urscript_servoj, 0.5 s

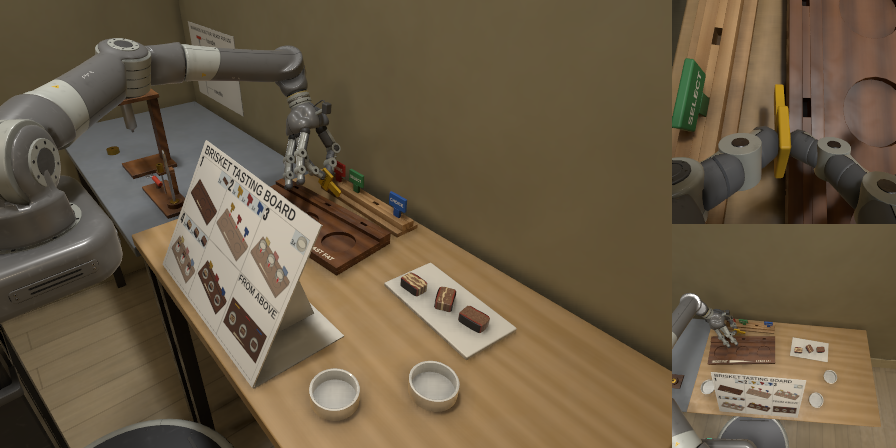R joints -50 84 -75 62 16 94 147, 714 94 105, -4 -54 -84, -100 -1 6, 3, tips 0 -15 175, 30 98 175, 0 11 178, -30 98 176. Torso joints 832. Base. Camera 34 -770 651, 54 65 -54, 76 -65 -1
servoj([-0.8761, 1.4644, -1.3075, 1.0800, 0.2728, 1.6383, 2.5643])
rq_move(250)
set_thumb([0.000, -0.015, 0.175])
set_index([0.030, 0.098, 0.175])
set_middle([0.000, 0.011, 0.178])
set_ring([-0.030, 0.098, 0.176])
set_torso([0.832])
set_base([0.000, 0.000, 0.0000])

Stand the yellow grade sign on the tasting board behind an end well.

servoj([-0.8660, 1.4041, -1.2722, 1.1260, 0.3245, 1.6192, 2.5179])
rq_move(255)
set_thumb([0.000, -0.006, 0.172])
set_index([0.030, 0.095, 0.176])
set_middle([0.000, -0.002, 0.172])
set_ring([-0.030, 0.095, 0.177])
set_base([0.000, 0.000, -0.0001])
